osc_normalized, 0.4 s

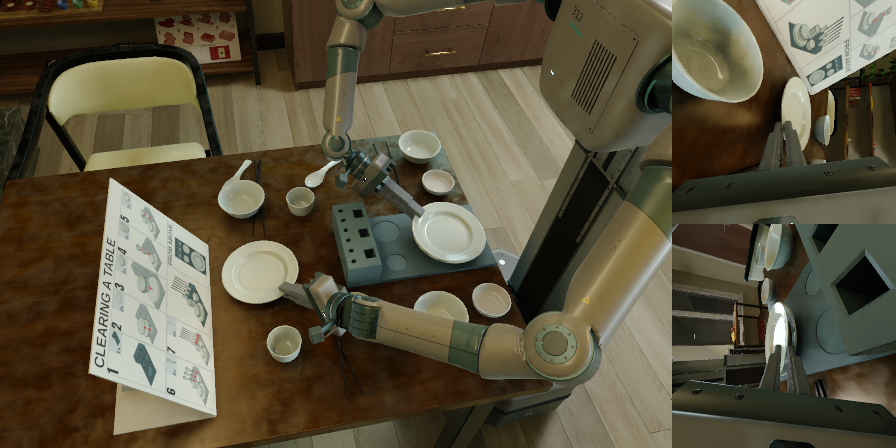R 382 -53 53, -63 64 -43, 30 -31 -90, 11. L 732 69 27, 49 -71 -50, 29 -41 86, 6. Base. Camera 809 712 1039, -18 -61 -77, -97 26 2

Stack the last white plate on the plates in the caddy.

[-0.018, 0.009, 0.023, -0.304, -0.307, -0.001, 0.74, -0.036, -0.004, 0.170, -0.053, -0.044, -0.039, 1.00, 0.000, 0.000, 0.000]
